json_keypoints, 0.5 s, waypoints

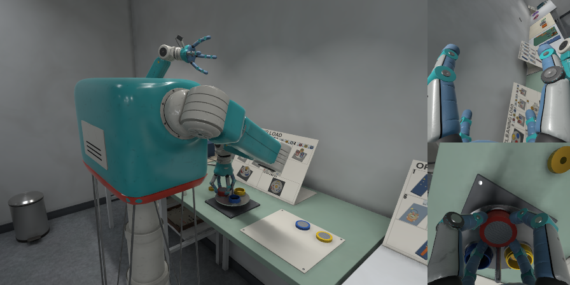R 371 11 55, -1 1 -100, 95 -32 -1, 45, tips 0 -29 122, 28 0 122, 0 29 122, -30 0 122. L 431 189 614, 37 -93 -7, -93 -37 5, 126, tips 0 73 123, 73 0 123, 0 -73 123, -73 0 123. Base. Camera -322 -720 532, 64 73 -26, 75 -66 0
{"right": {"points": [371.8, 9.4, 175.0, 339.9, 21.1, 55.5, 401.2, 0.6, 54.6], "thumb": [0.0, -29.4, 122.2], "index": [28.3, 0.0, 121.9], "middle": [0.0, 28.6, 122.1], "ring": [-29.6, 0.0, 122.3]}, "left": {"points": [386.8, 299.9, 622.7, 363.2, 161.5, 618.0, 498.7, 215.8, 610.7], "thumb": [0.0, 72.7, 123.1], "index": [72.8, 0.0, 123.1], "middle": [0.0, -72.8, 123.1], "ring": [-72.8, 0.0, 123.1]}, "base": [0.0, 0.0, 0.000]}

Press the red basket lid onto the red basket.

{"right": {"points": [371.9, 9.6, 179.5, 336.7, 22.4, 60.1, 404.1, -0.2, 58.9], "thumb": [0.0, -33.6, 121.6], "index": [31.8, 0.0, 121.8], "middle": [0.0, 31.2, 122.6], "ring": [-33.6, 0.0, 122.0]}, "left": {"points": [388.0, 300.3, 622.7, 364.4, 161.9, 617.9, 499.8, 216.1, 610.6]}, "base": [0.1, 0.0, 0.000]}
